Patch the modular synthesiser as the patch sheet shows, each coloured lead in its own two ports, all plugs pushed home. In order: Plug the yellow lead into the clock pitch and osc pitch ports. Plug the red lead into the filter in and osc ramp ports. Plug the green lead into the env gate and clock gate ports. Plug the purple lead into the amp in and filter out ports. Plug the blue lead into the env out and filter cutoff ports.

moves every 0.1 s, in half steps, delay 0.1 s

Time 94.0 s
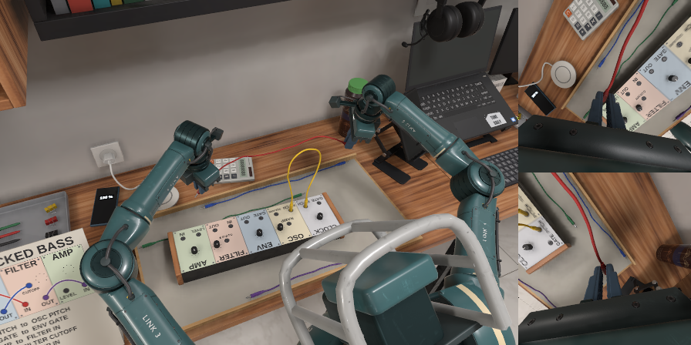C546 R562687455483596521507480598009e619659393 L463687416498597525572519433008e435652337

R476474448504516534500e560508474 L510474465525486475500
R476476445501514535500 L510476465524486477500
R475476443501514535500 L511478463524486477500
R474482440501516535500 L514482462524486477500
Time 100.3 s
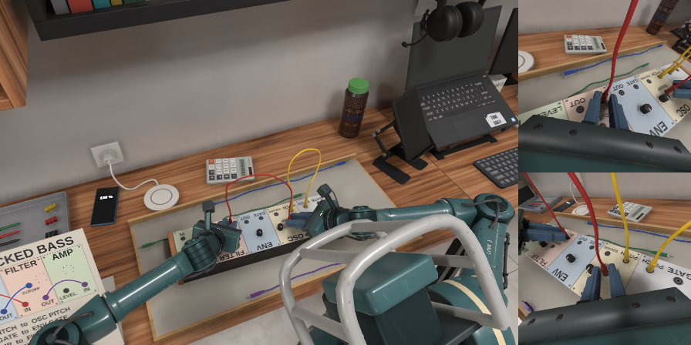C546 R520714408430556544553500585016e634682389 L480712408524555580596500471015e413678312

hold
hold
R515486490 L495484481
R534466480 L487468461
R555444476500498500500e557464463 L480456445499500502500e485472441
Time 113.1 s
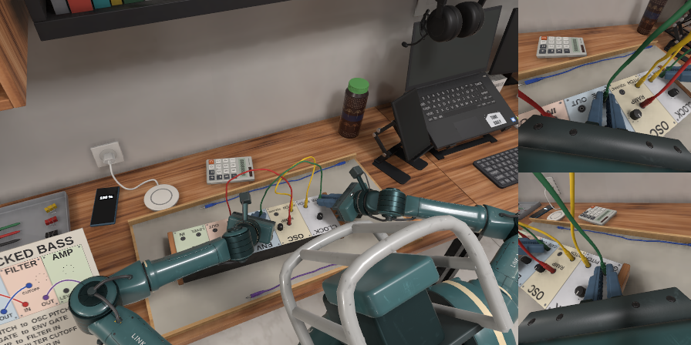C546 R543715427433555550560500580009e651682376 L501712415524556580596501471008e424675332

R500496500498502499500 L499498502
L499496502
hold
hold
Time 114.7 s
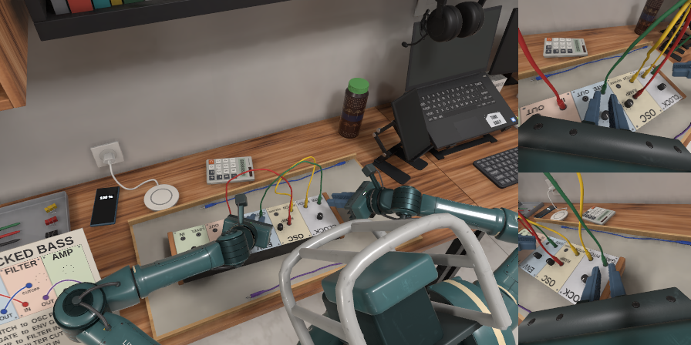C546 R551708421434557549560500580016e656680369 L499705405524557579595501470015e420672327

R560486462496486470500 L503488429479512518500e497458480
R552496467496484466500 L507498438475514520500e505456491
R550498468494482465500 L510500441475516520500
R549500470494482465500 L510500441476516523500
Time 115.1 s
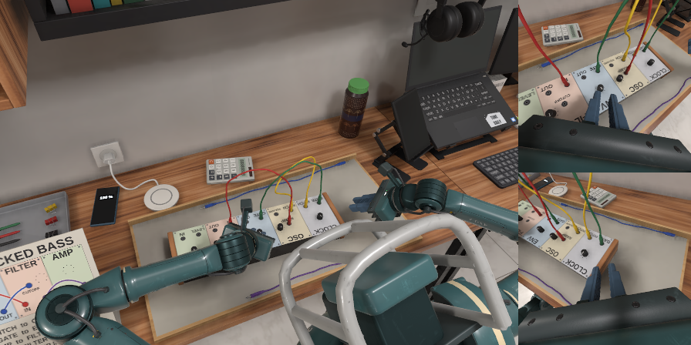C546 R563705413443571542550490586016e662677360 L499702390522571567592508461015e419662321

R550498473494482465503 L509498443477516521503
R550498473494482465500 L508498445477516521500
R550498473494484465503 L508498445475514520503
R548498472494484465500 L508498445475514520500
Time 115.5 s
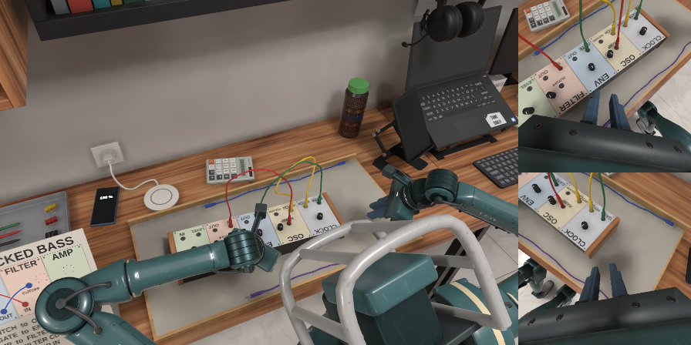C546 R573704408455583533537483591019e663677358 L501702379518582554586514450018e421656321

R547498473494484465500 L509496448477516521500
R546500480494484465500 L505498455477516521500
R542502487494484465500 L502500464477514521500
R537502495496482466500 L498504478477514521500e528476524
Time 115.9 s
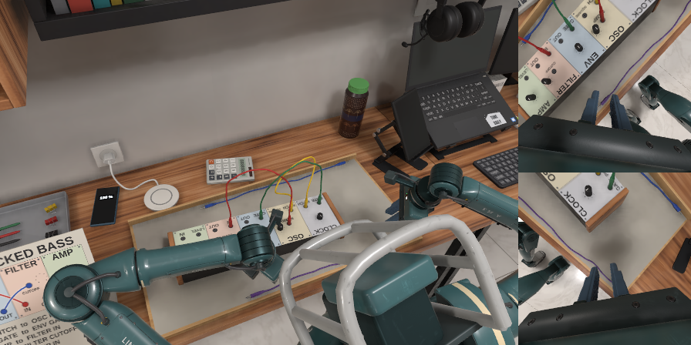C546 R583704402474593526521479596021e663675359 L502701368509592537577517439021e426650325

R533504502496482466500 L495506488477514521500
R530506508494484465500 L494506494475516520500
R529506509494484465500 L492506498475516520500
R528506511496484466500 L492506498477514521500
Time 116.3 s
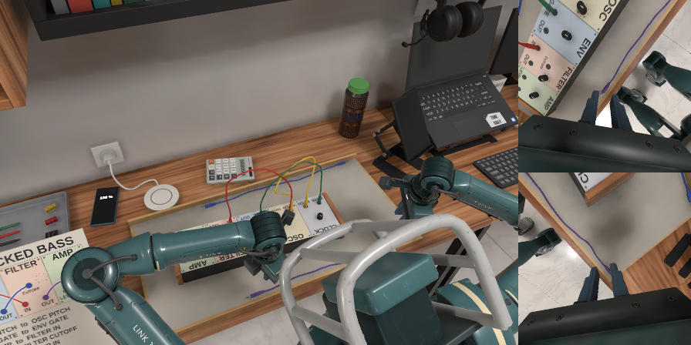C546 R591704402498598520501480598021e659674365 L502702365496598518566516426021e432646330

R528506511496484466500e482490524 L492506498477514521500
R528506511496484466500e484488521 L491506500477514521500
R529504509496484466500 L491506500477516521500
R529506509496484466500e483488518 L494506499477516521500
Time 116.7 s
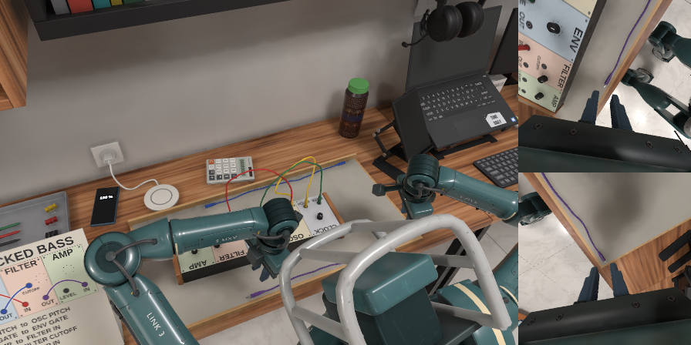C546 R596705404517597518486484598021e655672370 L500703365483599503556512418021e439645337

R526506510496484466500e483472514 L494506499477514521500
R524508511496484466500e483460511 L494508499477514521500e543486522
R518512508495484468500e480460512 L494512499479516521500e548476517
R513524505496486470500e479470513 L496524500481514517500e546478516
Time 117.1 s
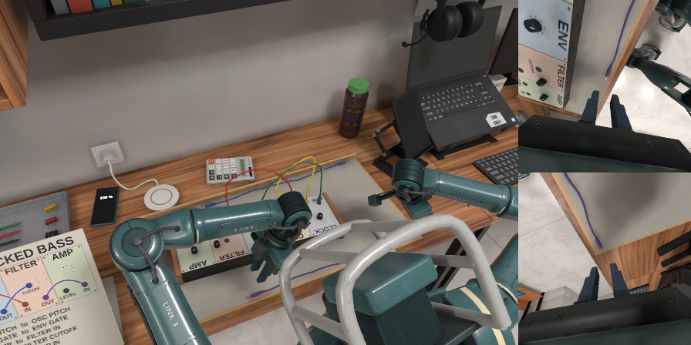C546 R603707407541589519469494595021e652666373 L498705364466593488544504410021e447644343

R505536503496488477500e480480516 L498536499485510515500e543488517
R502540501498494487500e485488510 L500542500e528502516
R500536500500498496500e493490505 L500536500498502503500e512510511
R498524499e496498503 L500524500
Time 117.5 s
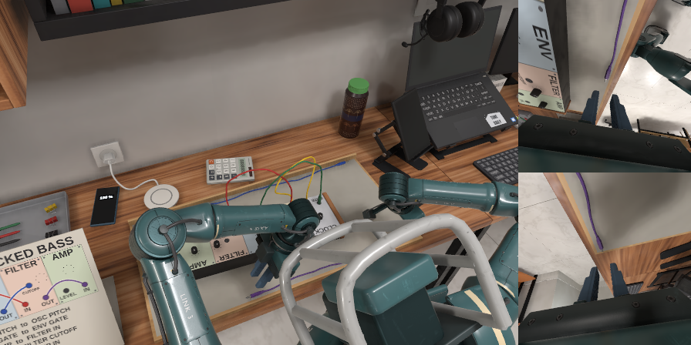C546 R604714407552583520463501593021e648662376 L498712364457588482538500408021e455642346

R498512499e499502502 L500512500
R500504500
hold
hold
R500516500500498500500 L500514500
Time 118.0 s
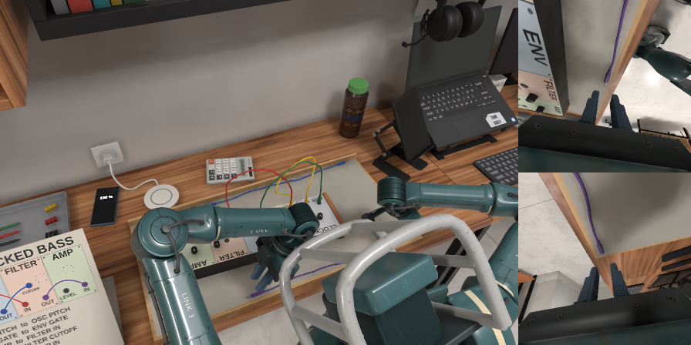C546 R604717407552583521462500593021e647661376 L498715364456588482538500407021e456643347

R498530499 L498530499501500498500
R501542498502498501500 L498542499
R500542500 L499544497
R500536500 L501538498
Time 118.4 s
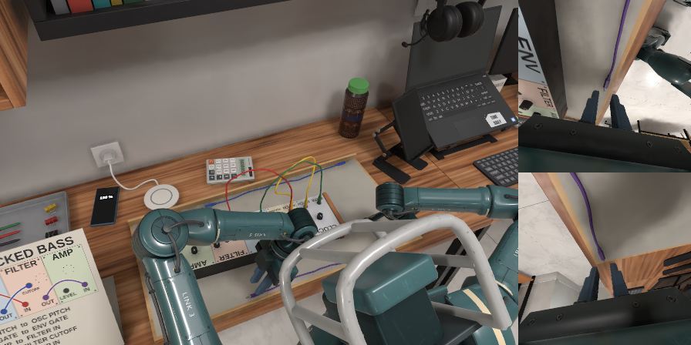C546 R604722407552583522461500592021e647663377 L498720364457589483538500408021e455646349

R500528500 L500528500
R498520499 L500520500
R500514500 L500514500
R500508500
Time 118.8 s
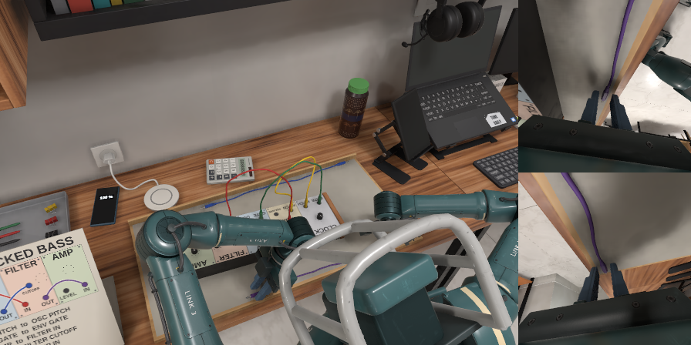C546 R604729407551583522461500592021e647666378 L498727364457589482538500408021e456649351

R500504500
L502502501
R500504500497500501479 L502502501498500499479
hold
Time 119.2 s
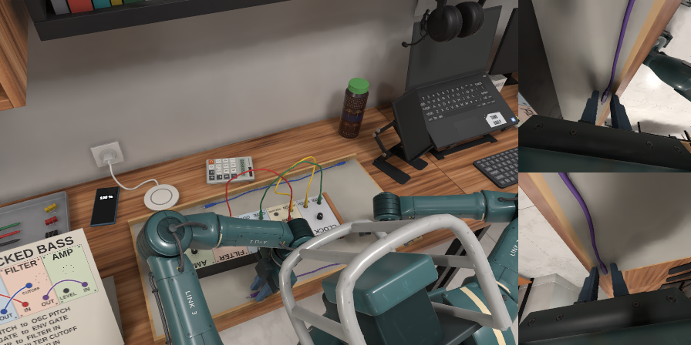C546 R604729407552583522461500592021e647666378 L498727364457589483538500408021e456650351

hold
R501504503502500501500 L499502497500500500500
hold
hold
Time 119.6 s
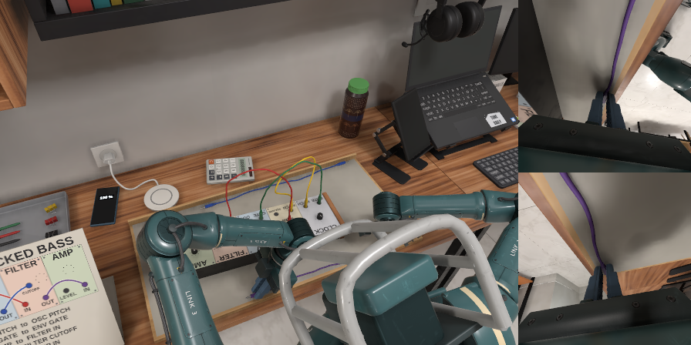C546 R604729407552583521461500592009e647666378 L498728364457589483538500408008e456650351

L500502500
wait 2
R500480500 L500480500
R500454500500502504500e510480485 L500458500501498498500
R500438500503508515500 L497444501512492491500
R497440498503514527500 L496448500522486485500
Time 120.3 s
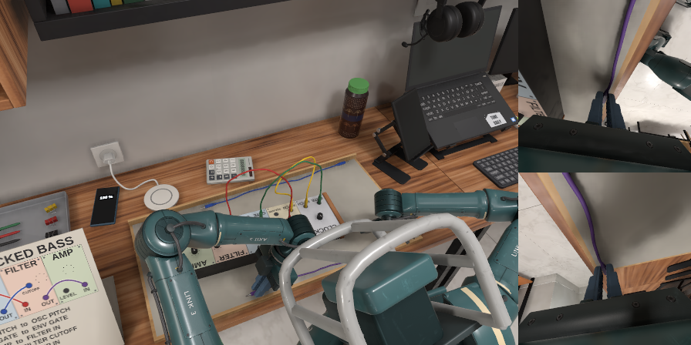C546 R604726407551583522461500592009e648664377 L498725364457589482538500408008e455648350

R488452498503516531500 L490458501527482481500
R475464500504516534500 L482468504528482479500
R457474499504516534500 L468476505528482479500e432486437
R444478498504518534500 L458478506528482479500
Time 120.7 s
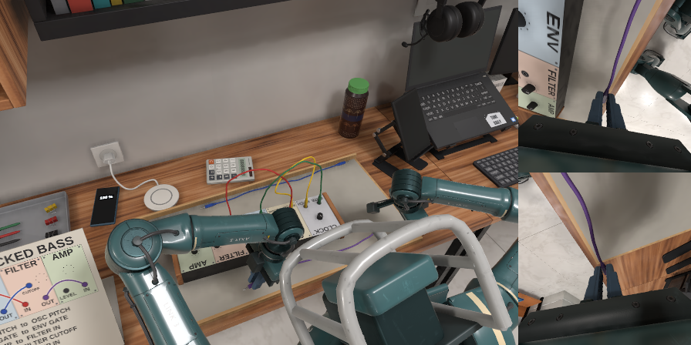C546 R602715407536591519471491595009e653664370 L496715364469595493548509413008e444642339

R436480496504518534500 L450482507528482479500
R429480495505516537500 L448484508525482480500
R428480494505516537500 L447482509527482481500
R428482494505516537500 L447482509527482481500
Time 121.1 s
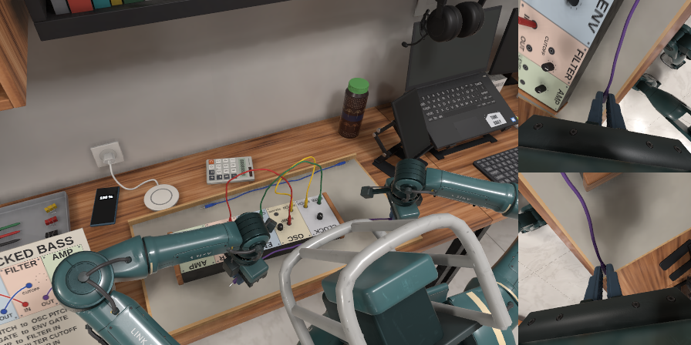C546 R588710406511597519490482598009e652662371 L486710366486598512563518424008e428644323

R428482494504516534500 L447484509528482479500
R428482494504516534500e490488506 L447484509528482479500
R426482493503516536500 L446484511527482481500
R423482494505518537500 L448486512527482481500
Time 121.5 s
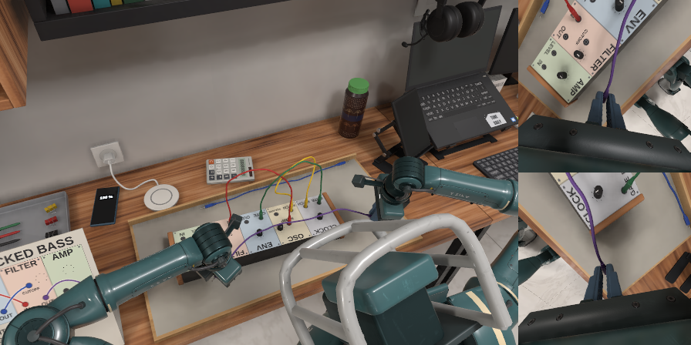C546 R572706405489597522507478597009e650661373 L474706368499595531575521438008e416652304

R420486492505518537500 L451490514530482480500
R415490489506516535500 L451492514530482480500
R411492487506516535500e475488520 L452494517528482479500
R410492489505516537500e467486523 L454496518528482479500
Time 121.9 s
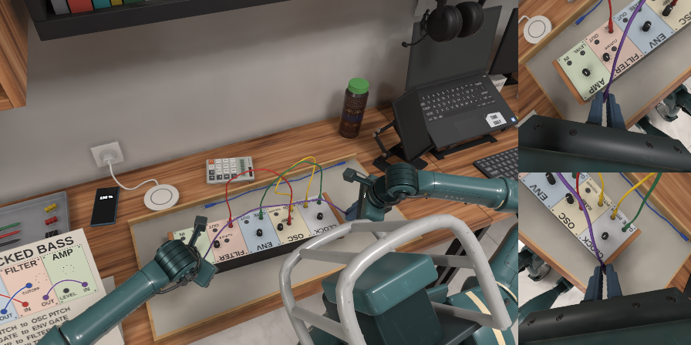C546 R558703403470591527523479595009e647659376 L465704370506587548584521451008e410664287

R408492488505516537500 L454496518528482479500
R408494488505516537500 L455496519527482481500
R406496489504516534500 L454496520527482481500
R406494491504518534500 L455496519528482479500
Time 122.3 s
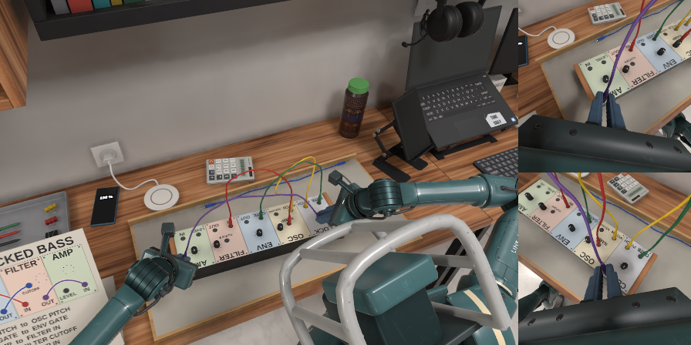C546 R536701400450579536542485590009e639657382 L453703375512572568594515468008e410674273

R406494491505518537500e429502541 L458496518528482479500
R407496490505516537500e421508539 L465496517528482479500
R402500487504514530500e403514542 L480496516523486483500
R395502483504512523500e385516539 L494496515518490487500
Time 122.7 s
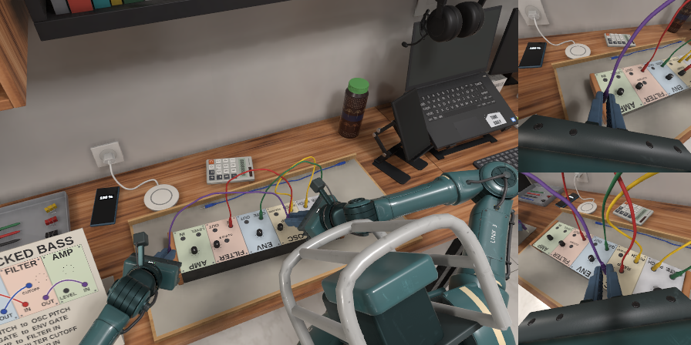C546 R516701398437563545555495583009e623657390 L445702379512555583598505483008e412680263

R391502478502506513500e379506529 L507494516511494492500
R393504479502502505500e379504515 L516496516
R393508491e385504505 L518498529
R395512508e398508498 L517502544
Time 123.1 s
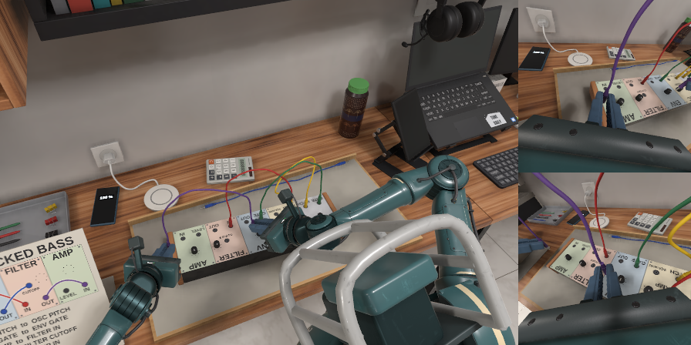C546 R493701394433556549560500580009e598659397 L445701382511547588599500488008e411680264

R406514533e422512496 L514506561
R424516547 L511510568
R452520542 L508518552e497472563
R474524527 L504522530e498486533
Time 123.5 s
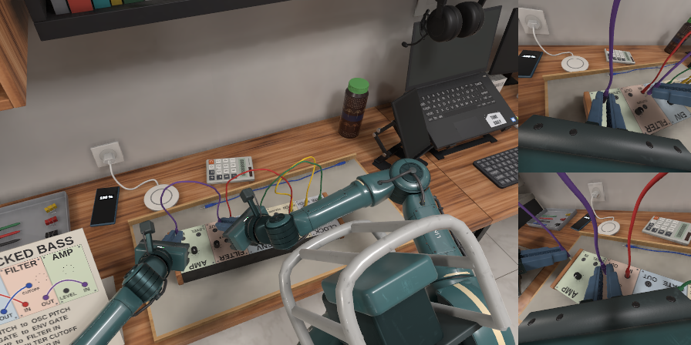C546 R473704399433556550560500580009e580661396 L448702394511547587599500488008e409674278

R491518516 L500514512
R499510506 L498510503
R501504503
hold
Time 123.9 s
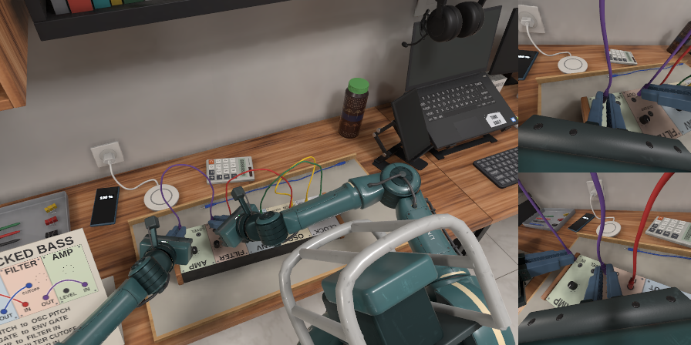C546 R470708402433555550559500580009e578664396 L449705398511547588599500488008e409672283

hold
hold
hold
hold
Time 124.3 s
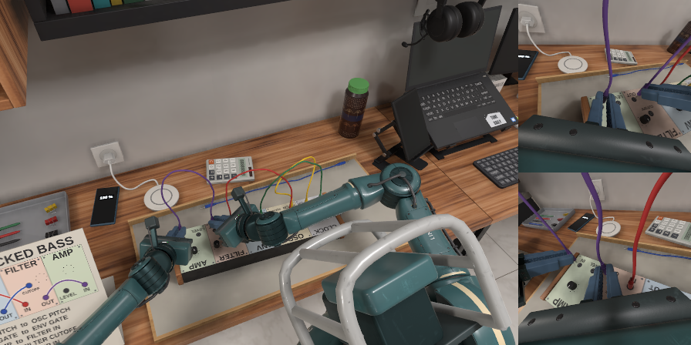C546 R470708403433555550560500580009e577664396 L449705398511547588599500488008e409672283

hold
hold
R503504502 L502504501502500501500
R505508503498500499500 L502506501
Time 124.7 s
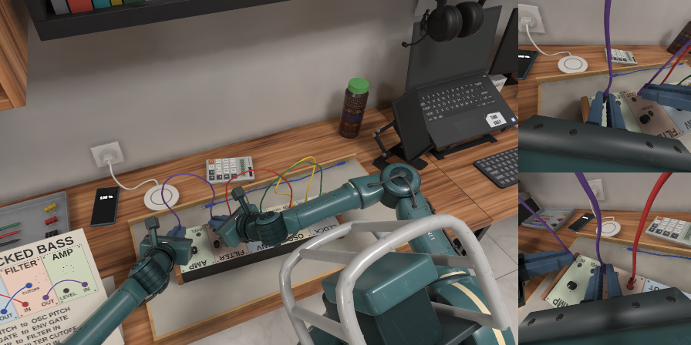C546 R470708403433556550560500580009e577664396 L449705398511547588599500488008e409672283

R503512502 L502510501502500501500
R501512503 L500512500
R499512502 L501512498
R500512500 L500512500
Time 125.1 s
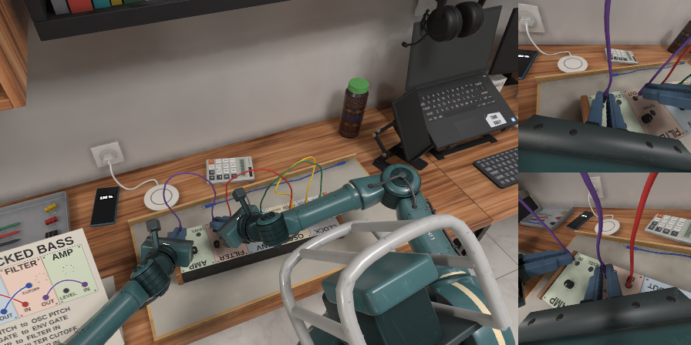C546 R470710403434556549560500580009e578666396 L449707398510546588599501488008e409673283

R501512498 L500512500
R500512500 L500514500
R500510500
hold
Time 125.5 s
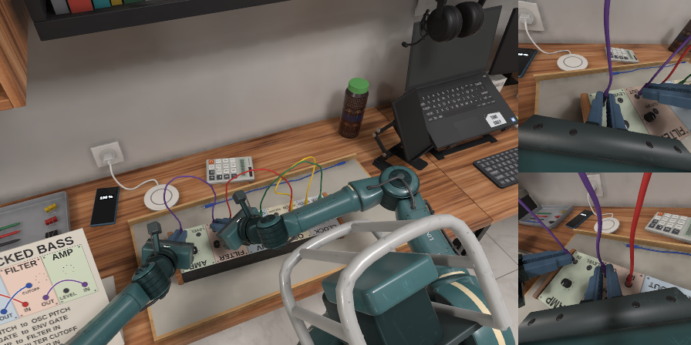C546 R470712403433556549560500580009e578667397 L449709398510546588599501488008e409674284

hold
R500516500497500496500 L501516498496500500500
R500524500496500495500 L501526498494500499500
R500530500497500494500 L501532498
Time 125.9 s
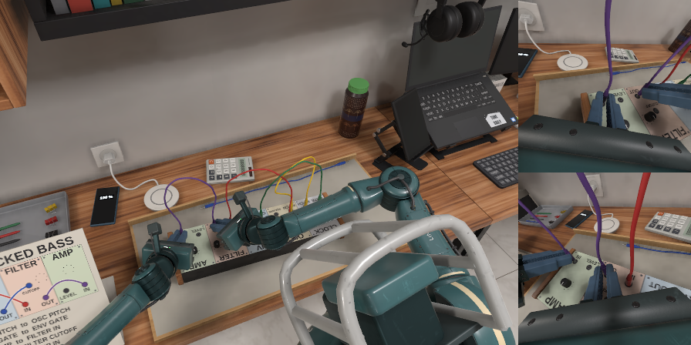C546 R470713403433556549560500580009e578668397 L449710398510545589599501488008e409674284

R501530498497500494500 L501532498493500501500
R501532498 L501532498491500500500
L501526498
R500524500494500494500
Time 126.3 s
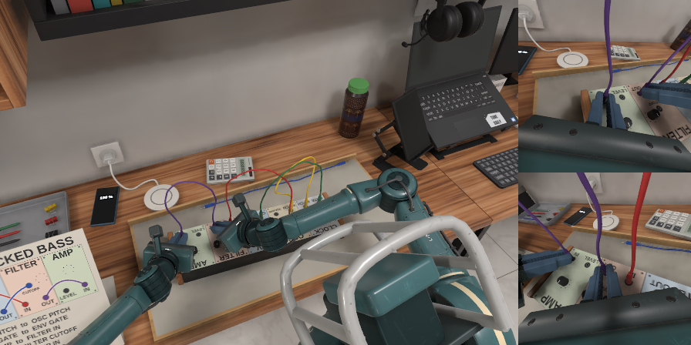C546 R470715403434556550560499580009e577669397 L449712398509546588599502489008e409675284

hold
hold
R500516500497500496500 L501516498494500499500
R500508500498500499500e498496499 L500506500497500498500
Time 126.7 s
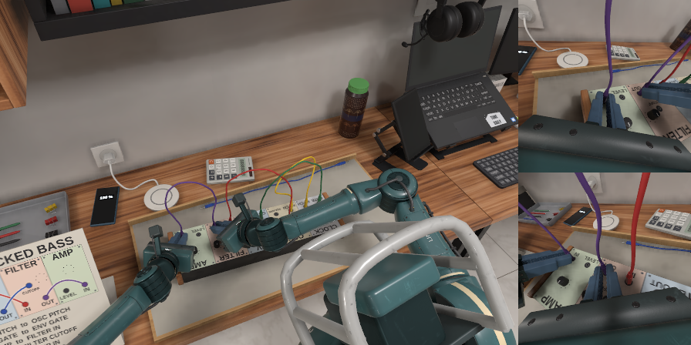C546 R470715403434557549560500580009e577669397 L449712398509546589599502489008e409675284

R500502500500500500500e503490499 L500500500498500499500
R500496500500500500500 L500496500501500498500
hold
hold
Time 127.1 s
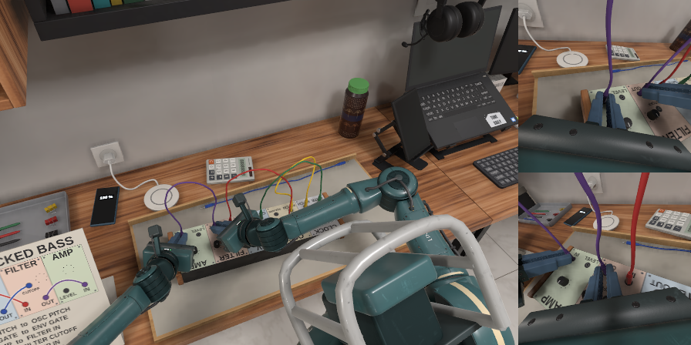C546 R470715403434556549560500580009e577668397 L449712398510546588599500489008e409675284

hold
R500498500 L500496500500500500500
R500500500500500500510 L500498500500500500510
R500500500500500500507 L500500500502500501507
hold
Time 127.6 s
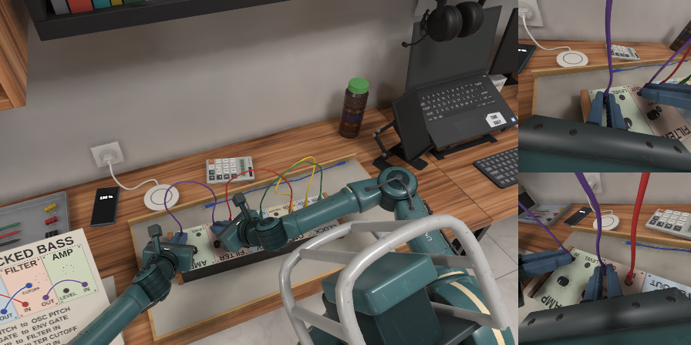C546 R470715403434557549560500580014e577668397 L449712398510546588599500489011e409675284

R500502500
hold
L501500498
hold
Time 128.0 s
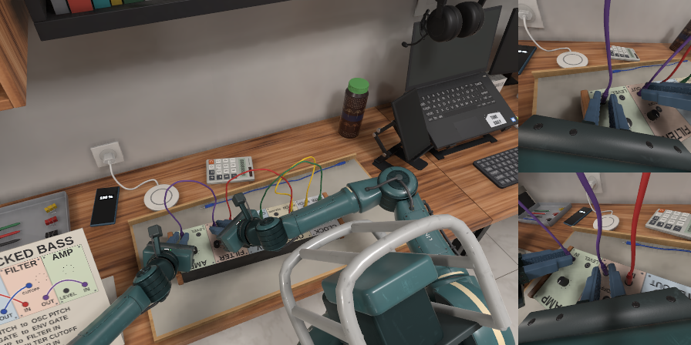C546 R470715403434557549560500580016e577668397 L449712398510545589599501489015e409675284

L500500500
hold
R503498499 L499498497
R515484490 L497486480
R530468478 L495472460
R553450470 L492458445
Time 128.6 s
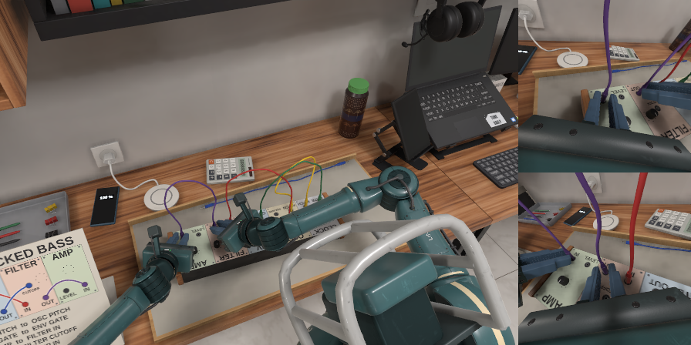C546 R471713403434557549560500580016e578667397 L449711397510546589599501489015e409675282

R574442470 L489450441497500501500
R589444481500496496500e583452496 L488448452494504503500
R593450492498494487500 L486452467489508508500
R598454502498490478500 L485456478483510514500
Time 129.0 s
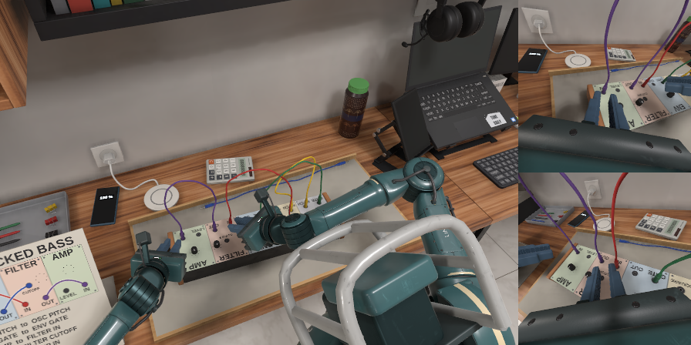C546 R486702397434557549559499581016e592659397 L446701385510547588599501488015e410678268

R599456502497486473500 L484458480477512517500
R601456503496484470500 L486458481473514519500
R601456503495484468500e588466462 L484458480473516519500
R601454503495484468500 L484456480473516519500
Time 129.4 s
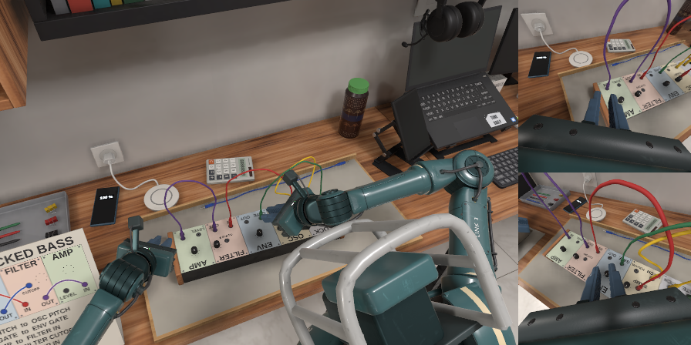C546 R507693397441569542550491586016e612651392 L443692380511561578597510478015e410676269

R602454502495484468500 L484456480473516519500
R602456506495484468500 L484456484472516521500e500452537
R601456512495484468503 L483458490472516521503
R597462531495484468500 L479464509472516521500
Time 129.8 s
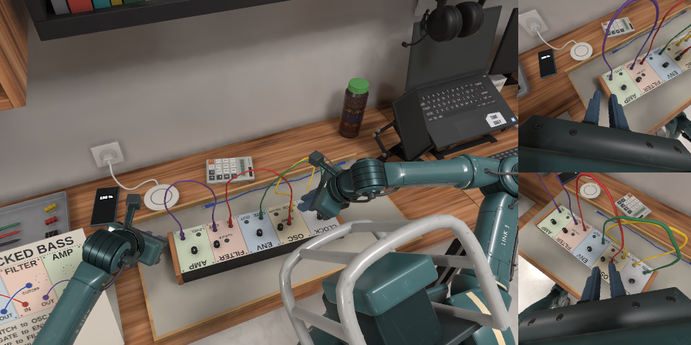C546 R528683398454582534537484591016e628647384 L440682376510577563591518464015e410669276

R590472552495484468500 L474474531472516521500
R576484574495484468500 L470486559473514519500
R566492587496484470500e493500505 L468494574476514519500
R559498597496486470500e482494508 L468500583477514517500
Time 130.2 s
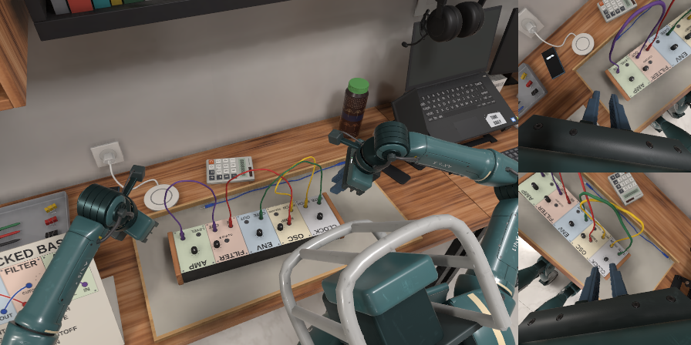C546 R546676408470592526522480595019e634649381 L435676381504589546583523449018e412656290

R556498597497488473500 L469500585479512518500
R553498598497488473500 L469502588479512518500
R552502600498486471500 L471502589478512520500
R546510599498484471500 L477506586477514521500
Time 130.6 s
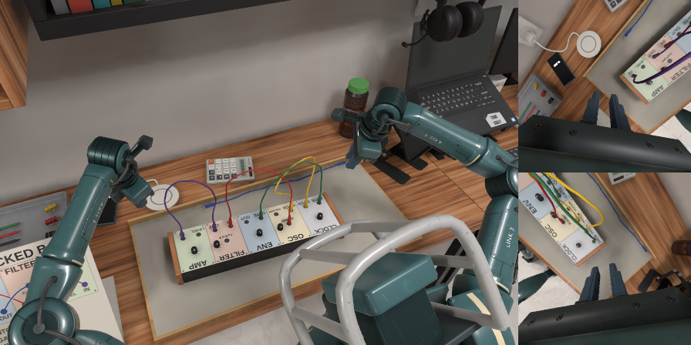C546 R558676428486597521508480598019e629648384 L429676399496595530575522437018e420648312

R539520595499484470500 L487512577475514520500
R523536582498484467500 L508522559474516522500
R505552569498484467500 L527532542474516522500
R492564560498484467500 L542538528474516522500
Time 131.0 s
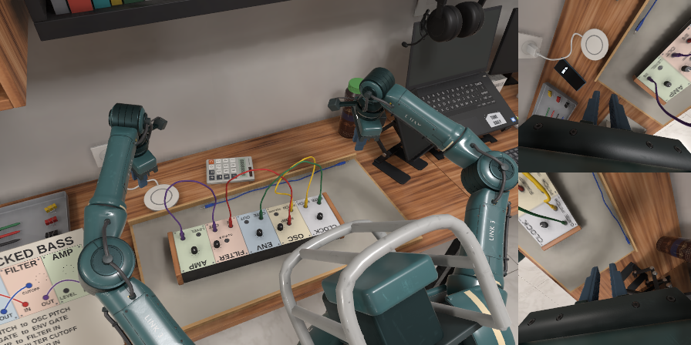C546 R566680447505598518492482598019e617648389 L427678415485598512564519425018e438646336

R486570554498484467500 L548540520473516524500
R484570549498484467500 L553542516471518523500
R485570547498482467500 L553540516472516521500
R487566541498482467500 L552536513472516521500
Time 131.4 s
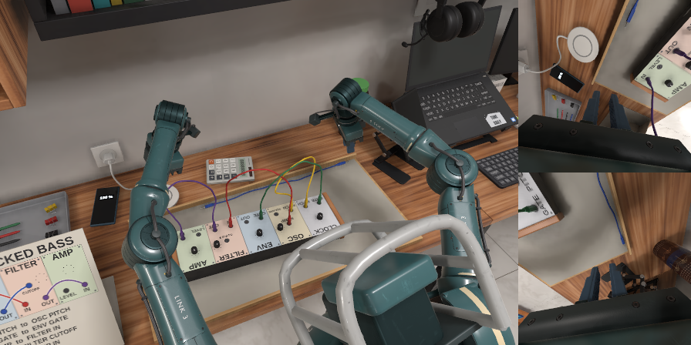C546 R564694459526595517477489597019e600653394 L437687420470595495551512415018e452650349

R487560532497484469500 L552532509473516519500
R491558520498486474500 L555530503477514517500
R495558509499490481500 L557530500484510512500
R500550504 L544530499
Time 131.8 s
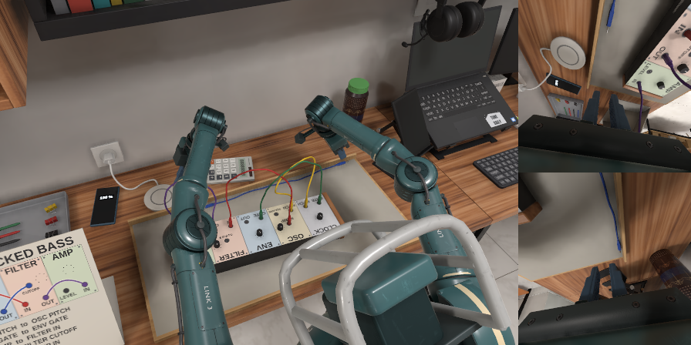C546 R562707465544588519464498593019e585660396 L448694422456588482541501409018e468657358

R497540501500498496500 L526530498
R500524500 L510520499500500500500
R500512500 L503510499
hold
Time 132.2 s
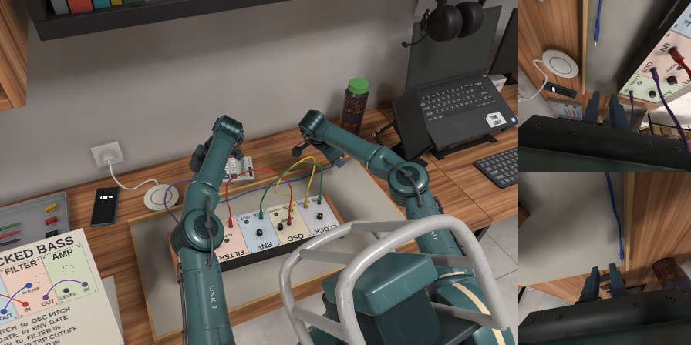C546 R562715466548586520461500592019e584665397 L455700421453586480538499408018e469658359

hold
hold
B502498500
B509491499
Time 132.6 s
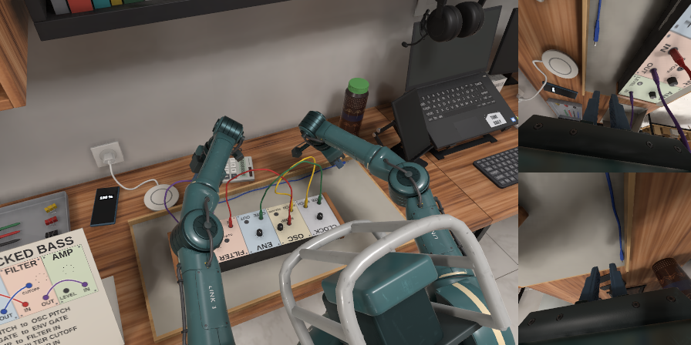C546 R562716466548586520461500592019e584665397 L455700421453586480538500408018e469659358

B518482499
R501504503 B524477499
B524477499
B518483499
